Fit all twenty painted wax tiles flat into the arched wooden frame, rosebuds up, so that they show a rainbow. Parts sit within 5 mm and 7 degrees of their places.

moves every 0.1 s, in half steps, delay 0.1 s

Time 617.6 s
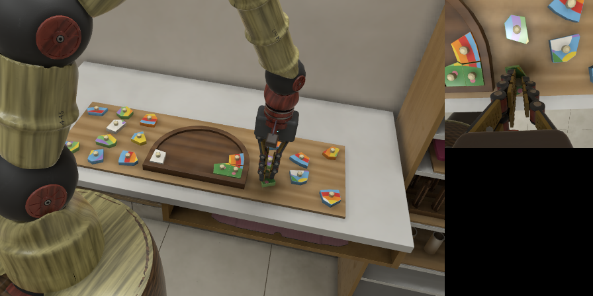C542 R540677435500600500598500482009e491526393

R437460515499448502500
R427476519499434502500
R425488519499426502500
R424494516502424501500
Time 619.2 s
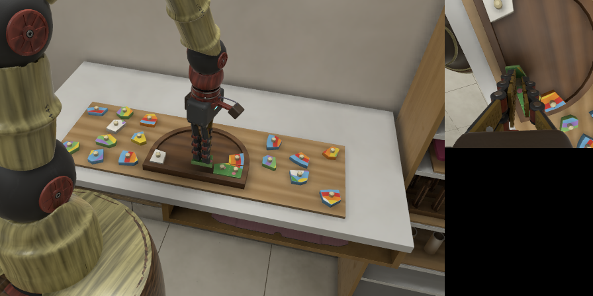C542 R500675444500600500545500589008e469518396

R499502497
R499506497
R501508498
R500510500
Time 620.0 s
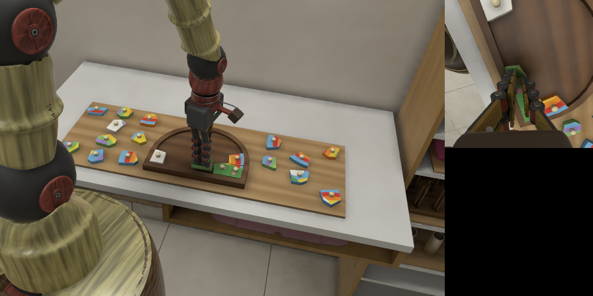C542 R500679445500600500545500589008e470520398

R499510497
R500508496
R501504494
R504502493500500500510
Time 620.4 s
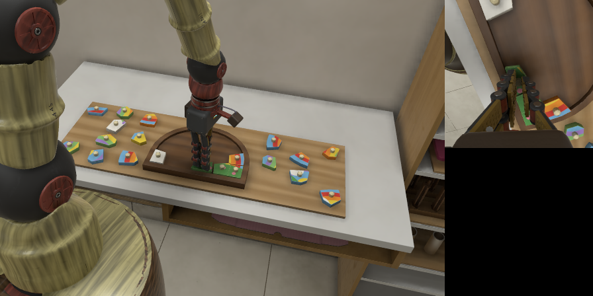C542 R500682444500600500545500589008e471522400

R503498495
hold
hold
hold
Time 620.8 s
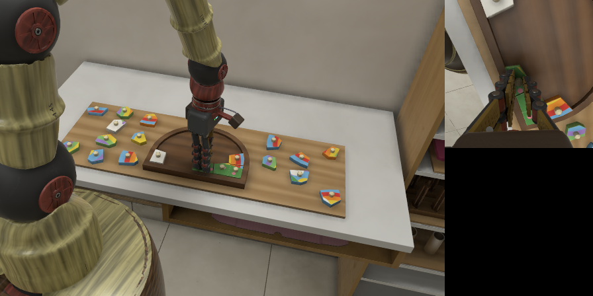C542 R500682444500600500545500589017e472522400

hold
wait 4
R500496496
hold
hold
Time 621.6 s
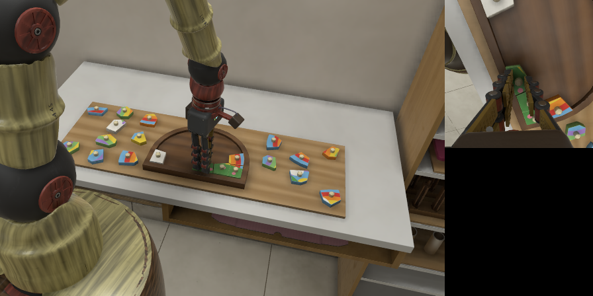C542 R500682443500600500545500589019e472522399

R501498498
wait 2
R499482497
R499460497500500500508
R526452492500512500500
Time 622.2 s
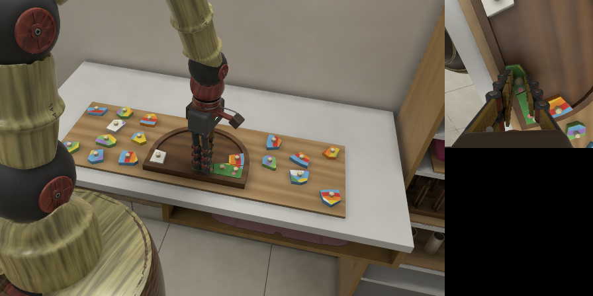C542 R501681443500600500545500589019e471521399

R559462485500528500500
R591476481500544500500
R606488476499556502500
R613496473499560502500
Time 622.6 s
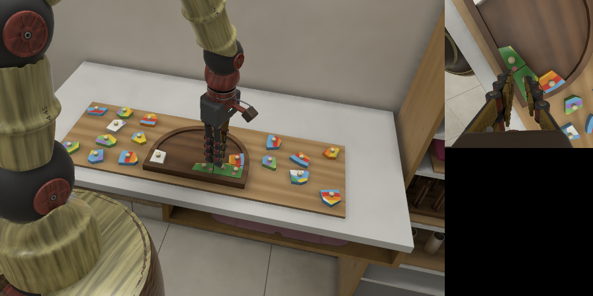C542 R511673441500600500561499579020e474518394

R616498473500562500500
R613498473499562497500
R611496472499562497500
R612496475499562497500
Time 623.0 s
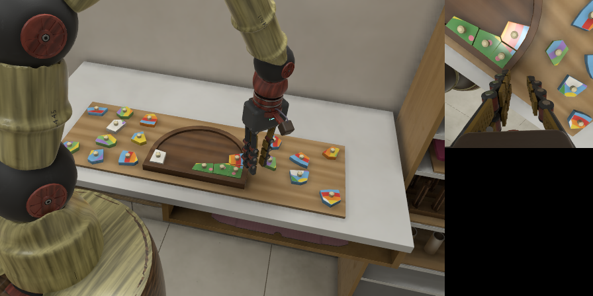C542 R536673436499600500589501545027e487522392

R612498475499562497500
R612502475497562498500
R612504475498562496500
R601510478499562497500
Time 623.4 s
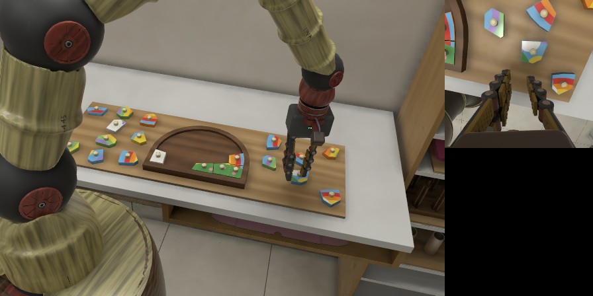C542 R560673431499600500600501501027e499529390

R585514480499560497500
R562520484499550497500
R539522491499536497500
R518514494499520497500
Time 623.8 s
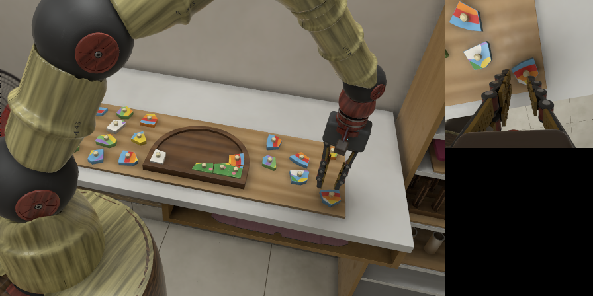C542 R579677426499600500592501460027e511537389

R504504498499508497500
R497496501501502498500
R496496500
hold
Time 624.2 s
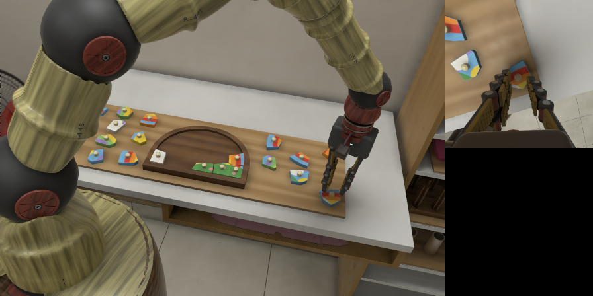C542 R581679426500600500587500452027e513539389

hold
hold
hold
R494496501
hold
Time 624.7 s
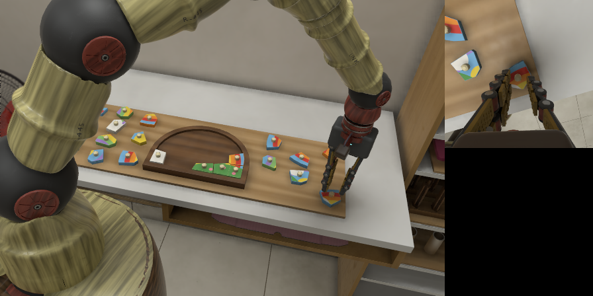C542 R581679426500600500588500452027e513539389

hold
hold
R497514498
R497530498500500500473
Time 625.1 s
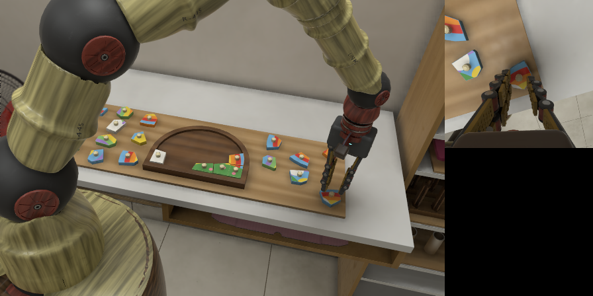C542 R581679426500600500588500452027e512539389

R497530498
R498514499
hold
hold
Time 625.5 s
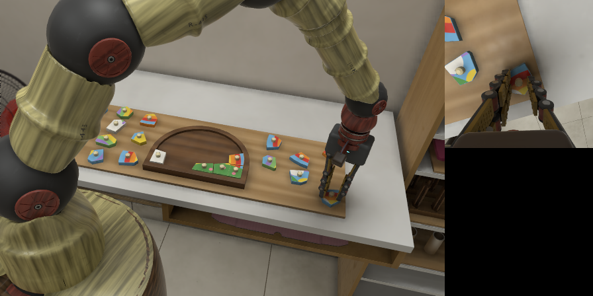C542 R581685426499600500588501452027e515542390

hold
hold
hold
hold
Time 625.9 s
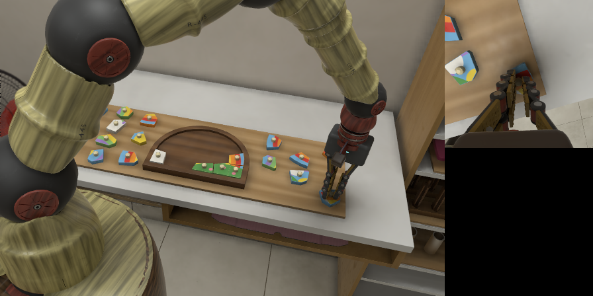C542 R581685426500600500588500452010e514542390

R498468499
R493440500500498500500
R462426512501488498500
R424438524500476500500
